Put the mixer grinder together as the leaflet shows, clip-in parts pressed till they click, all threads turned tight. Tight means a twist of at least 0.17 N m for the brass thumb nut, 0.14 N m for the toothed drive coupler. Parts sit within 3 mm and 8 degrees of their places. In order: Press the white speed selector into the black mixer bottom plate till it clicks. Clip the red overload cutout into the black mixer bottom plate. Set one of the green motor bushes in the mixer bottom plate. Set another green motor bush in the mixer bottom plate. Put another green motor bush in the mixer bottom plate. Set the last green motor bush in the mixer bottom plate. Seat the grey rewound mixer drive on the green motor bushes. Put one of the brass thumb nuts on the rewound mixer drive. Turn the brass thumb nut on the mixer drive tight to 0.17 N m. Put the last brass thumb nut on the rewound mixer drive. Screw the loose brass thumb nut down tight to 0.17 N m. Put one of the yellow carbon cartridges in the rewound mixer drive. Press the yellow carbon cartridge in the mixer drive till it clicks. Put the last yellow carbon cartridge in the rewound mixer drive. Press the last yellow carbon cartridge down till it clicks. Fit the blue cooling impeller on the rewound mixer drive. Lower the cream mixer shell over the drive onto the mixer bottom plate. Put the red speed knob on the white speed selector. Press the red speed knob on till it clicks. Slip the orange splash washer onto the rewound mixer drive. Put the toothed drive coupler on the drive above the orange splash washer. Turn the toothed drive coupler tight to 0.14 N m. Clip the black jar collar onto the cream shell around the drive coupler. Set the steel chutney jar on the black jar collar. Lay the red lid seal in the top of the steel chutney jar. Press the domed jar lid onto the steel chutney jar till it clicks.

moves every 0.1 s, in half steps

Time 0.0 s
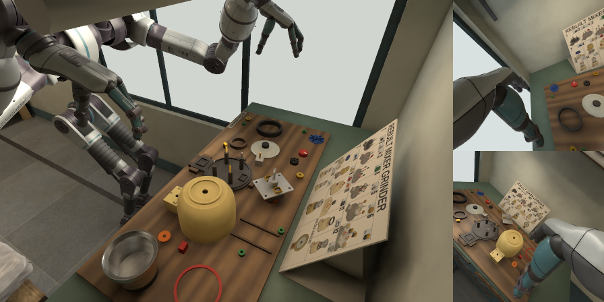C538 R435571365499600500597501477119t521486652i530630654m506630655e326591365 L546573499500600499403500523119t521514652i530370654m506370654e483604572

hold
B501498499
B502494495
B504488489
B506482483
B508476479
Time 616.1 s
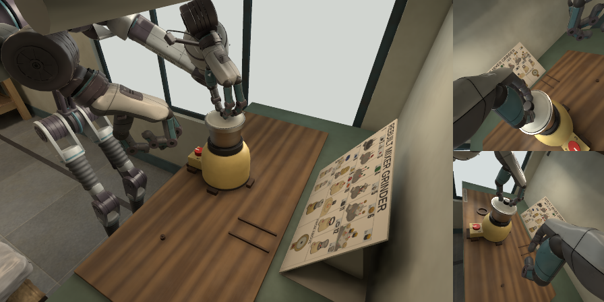C538 R459583357500600500596500528005t524540634i526577636m509554593e326509318 L495586411500600500434500575029t520466652i532418654m506416654e475601522

Lt501506501i501488500m502489500
Lt501501500i501496500m502493500
Li501503500m501501500
Lt500499500i500506500m500505500
Lm500506501
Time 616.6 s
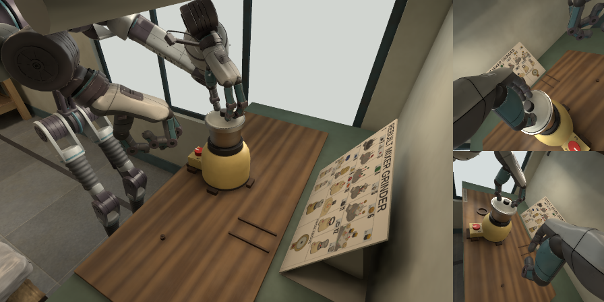C538 R459583357500600500596500528005t524540634i526577636m509554593e326509318 L495586411500600500434500575042t521472653i534411654m509408654e475601522

Lm500505501
hold
hold
Lm500503499
L501492503m500503499
L507470508500502500500m500503499
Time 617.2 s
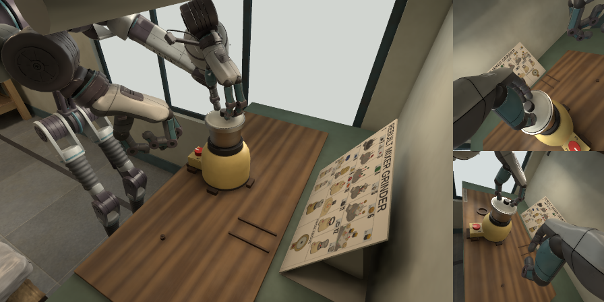C538 R459583357500600500596500528005t524540634i526577636m509554593e326509318 L496585411500600500434500575038t521472653i533413654m509413654e475601522

L522454526m500501500
L546458553500504500500m500499500
L566476578501508503500
L578488594499510502500
L582498599499512502500
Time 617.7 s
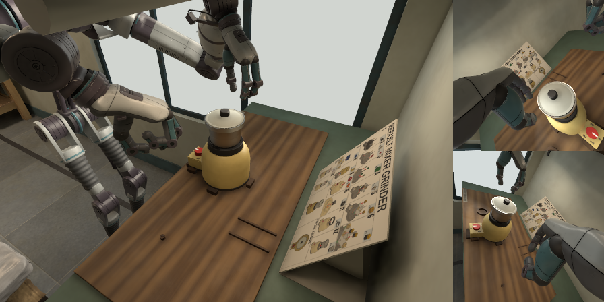C538 R459583357500600501596500528005t524540634i526577636m509555593e326509318 L509577428500600500438500579038t521471653i533413654m509413654e479596533

L584502600500512500500
L584502600500512500500
L582500599500512500500
L576502593502510501500
L571500586502508501500
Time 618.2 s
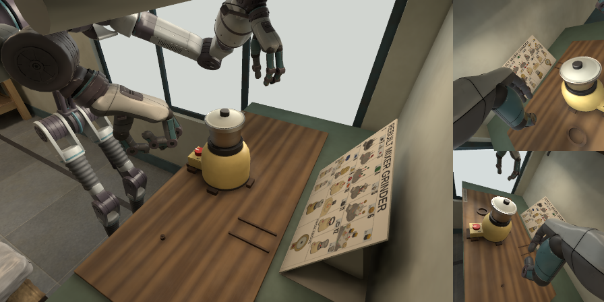C538 R459583357500600500596500528005t524540634i526577636m509554593e326510318 L529578452500600500447500585038t521471653i533413654m509413654e477593554

L559500570500506500500
L546500553
L528500532500502500500
L513502514
hold
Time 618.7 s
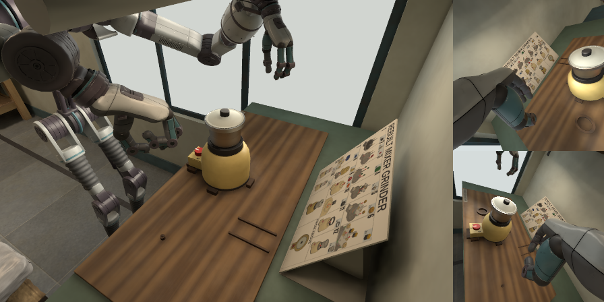C538 R459583357500600500596500528005t524540634i526577636m509554593e326509318 L538578462499600500449500586038t521471653i533413654m509413654e477590561

hold
hold
hold
L485502482500498500500
L469502462
L449500439500496500500
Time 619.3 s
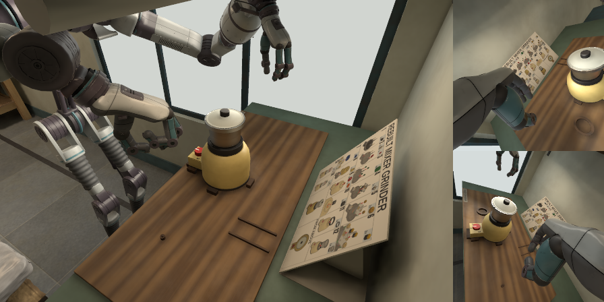C538 R459583357500600500596500528005t524540634i526577636m509554593e326509318 L535578459499600500448500586038t521471653i533413654m509413654e477591559

L440498427501494498500
L429500414501492498500
L424500410500490500500
L422500406500488500500
L422500406500488500500
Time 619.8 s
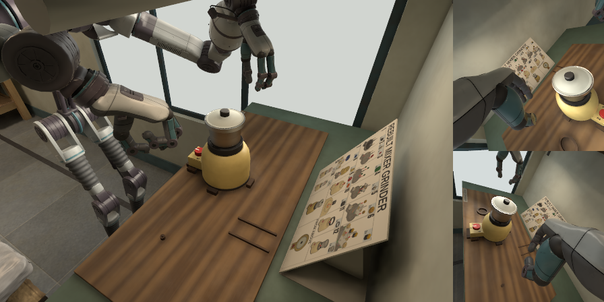C538 R459583357499600500596500528005t524540634i526577636m509555593e326509318 L518578438500600500442500581038t521471653i533413654m509413654e478594545

L422500406500488500500
L424500410500490500500
L431500418500492500500
L439502429500494500500
L453502444498496499500
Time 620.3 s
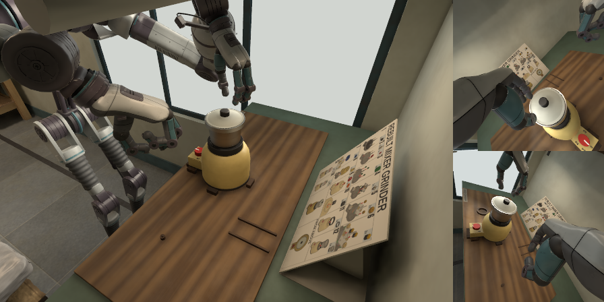C538 R459583357499600500596500528005t524540634i526577636m509554593e326509318 L501578418500600501435500576038t521471653i533413654m509413654e479596525

L467504461498498499500
L483506481
L494502494
L500502500
hold
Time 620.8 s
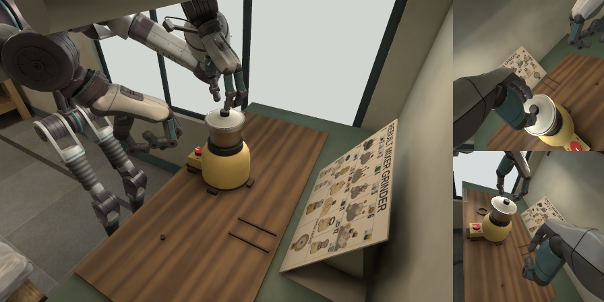C538 R459583357500600500596500528005t524540634i526577636m509554593e326509318 L496578411500600500434501575038t521471653i533413654m509413654e478597520

hold
hold
L500516500
L500532500501500503500
L499536502
L502526501
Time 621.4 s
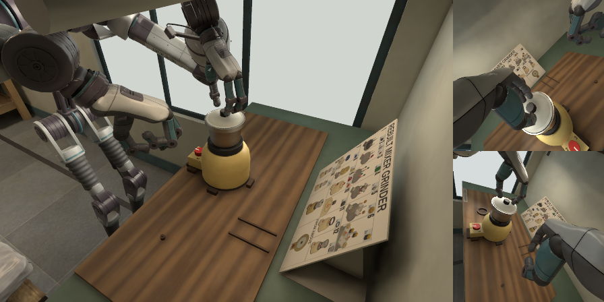C538 R459583357500600501596500528005t524540634i526577636m509554593e326510318 L495583411499600500434499575038t521471653i533413654m509413654e477599521

L500516500
L500512500
hold
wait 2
L500500500t500499500m500501500
Lt500496500i500503500m500504500
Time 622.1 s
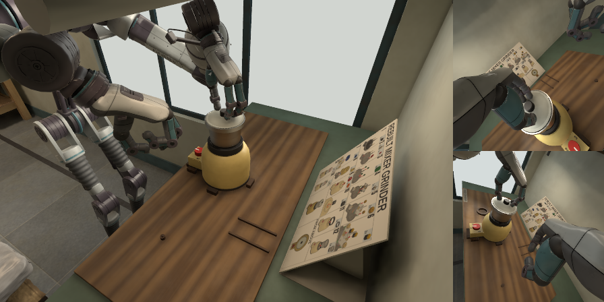C538 R459583357500600500596500528005t524540634i526577636m509555593e326509318 L496586411499600500434499575038t521471653i533413654m509413654e476601522

hold
Lt500496500i500503500m500505500
Lt500497500i500503500m500505500
Lt500497500i500503500
Lt500497500i500503500m500505500
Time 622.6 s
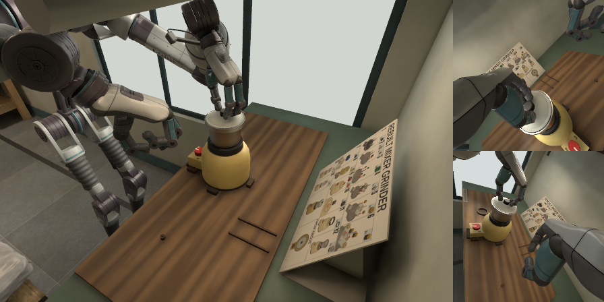C538 R459583357500600500596500528005t524540634i526577636m509554593e326509318 L496586411499600500434499575027t521466653i533418654m509419654e476601522

Lt500497500i500503500m500499500
Lt500497500i500503500m500499500
Lt500496500i500503500
Lt500501500i500503500
Lt500500499i500499500m500501500
Lt500496499i500501500m500503499
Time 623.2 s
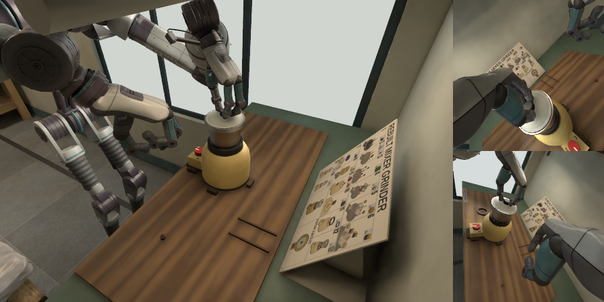C538 R459583357500600500596500528005t524540634i526577636m509554593e326509318 L496586411499600500434499575023t521463653i533421654m509419655e476601522

Lt501490498i500503499m500505498
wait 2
Li499504499m499505499
hold
L500498500
L500496500
hold
Lt500490498m500505498
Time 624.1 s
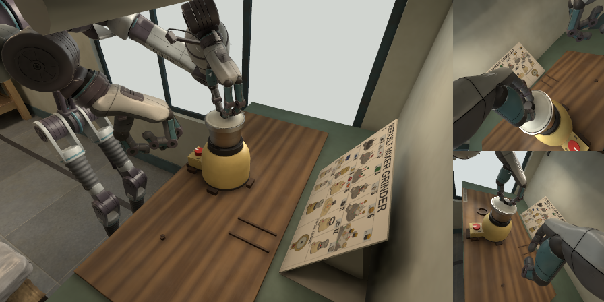C538 R459583357500600500596500528005t524540634i526577636m509554593e326509318 L496586411499600500434499575020t522461653i533422654m508421655e476601522

L500498500t500489497i499505499
Lt501488497m500506498
Lt501487496i499506498m500507497
Li499507498
L500502500t500489497i500506499m500506498
Lt500491498i500504499m500505498
L500504500
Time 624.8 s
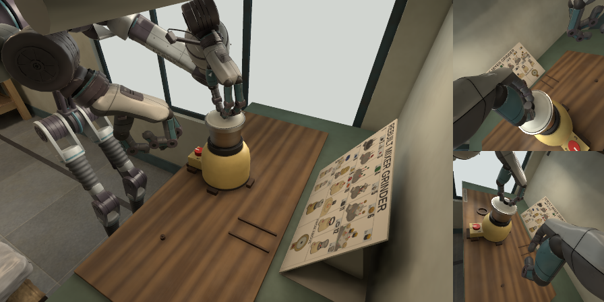C538 R459583357500600500596500528005t524540634i526577636m509554593e326509318 L496586411499600500434500575019t521461653i534423654m509421654e476601522

L500506500
hold
Lt500489497i499504499m500506498
Lt501488497i499505499
Lt501486496i499506498m500507497
Lt501490497i499505498m500505498
Lt500497499i500501499m500502499
Lt500501500i500499500m500499500
hold
Lt500501500i500499500m500499500
Lt500501500i500498500m500498500
Lt500503500i500496500m500496500
Lt500508500i500492501m500492501
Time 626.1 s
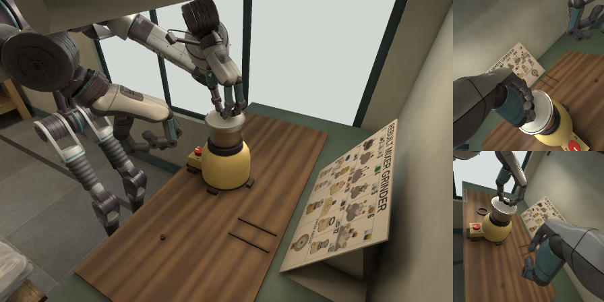C538 R459583357500600500596500528005t524540634i526577636m509554593e326509318 L496586411499600500434500575025t521465653i534420654m509418654e476601523

Lt500510500i500487501m500488501
Lt500507500i500488501m500489501
Li499491500m500491500
Li500499500
L502498501i500503500
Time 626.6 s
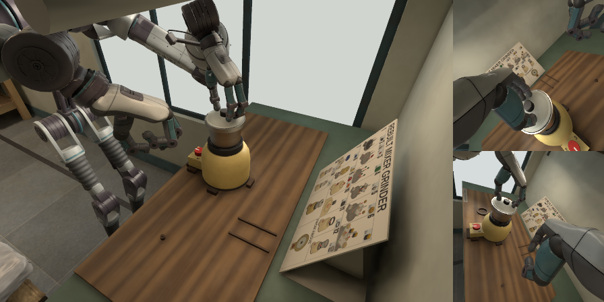C538 R459583357500600500596500528005t524540634i526577636m509554593e326509318 L496586411499600500434500575046t521473653i533406655m509406654e476601523

L506478506i500504500m500499501
L513458514i500504500m500503501
L533454539500502500500m500506500
L555468565500506500500i500501500
L574482589500508500500
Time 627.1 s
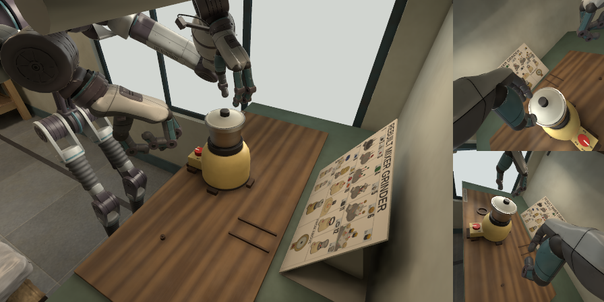C538 R459583357500600501596500528005t524540634i526577636m509554593e326509318 L503578420500600500436500577042t521473653i534411655m509410654e478597527

L581492598500510500500
L583500601500512500500m500501500
L582502599500512500500
L582500596500512500500
L580502595500510500500
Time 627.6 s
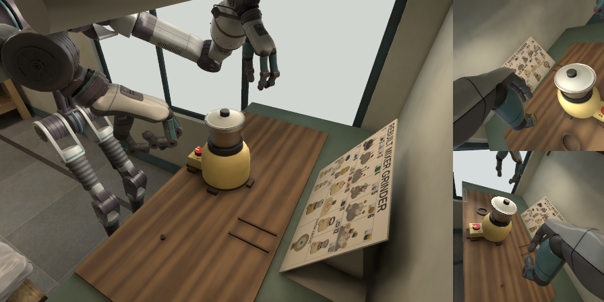C538 R459583357500600501596500528005t524540634i526577636m509554593e326510318 L524578445500600500445500583042t521473653i533411655m509411654e478594549

L575502588500508500500
L566500578500506500500
L551498561500506500500
L537500544
L520500522
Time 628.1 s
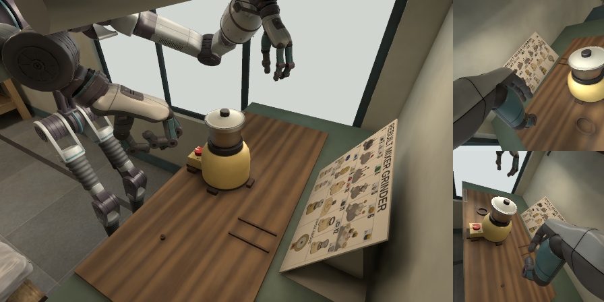C538 R459583357500600500596500528005t524540634i526577636m509554593e326509318 L538578461500600499449500586042t521473653i533411655m509411654e477590561

L507502508
hold
hold
hold
hold
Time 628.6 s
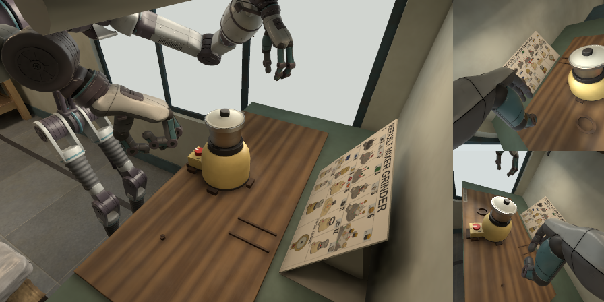C538 R459583357500600500596500528005t524540634i526577636m509554593e326509318 L538578462500600500448500586042t521473653i533411655m509411654e476590561

hold
hold
hold
hold
hold
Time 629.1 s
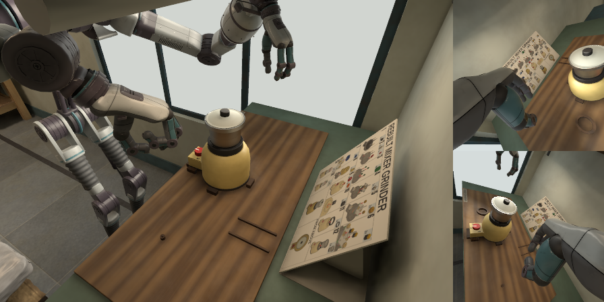C538 R459583357500600500596500528005t524540634i526577636m509554593e326509318 L538578462500600500448500586042t521473653i533411655m509411654e476590561

done
